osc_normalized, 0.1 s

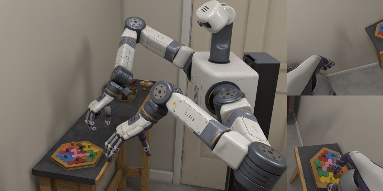R 489 -85 988, -2 0 -100, 94 33 -1, 31, tips 15 24 124, 24 70 125, 7 70 125, -10 40 66, -22 39 59. L 401 300 1090, 0 0 -100, -100 0 0, 96, tips 15 12 123, 21 -106 124, 4 -106 125, -13 -107 122, -28 -104 102. Base. Camera 472 1265 1672, -11 -92 -38, -99 11 2

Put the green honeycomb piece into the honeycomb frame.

[-0.056, -0.060, 0.004, -0.002, -0.006, -0.144, 0.35, 0.000, 0.000, 0.000, 0.000, 0.000, 0.000, 0.000, 0.000, 0.000, 0.000, 0.000, 0.000, 0.000, 0.000, 0.000, 0.000, 0.000, 0.000, 0.000, 0.000, 0.000, -1.00, 0.000, 0.000, 0.000, 0.000, 0.000, 0.000, 0.000, 0.000, 0.000, 0.000, 0.000, 0.000, 0.000, 0.000, 0.000, 0.000, 0.000, 0.000]
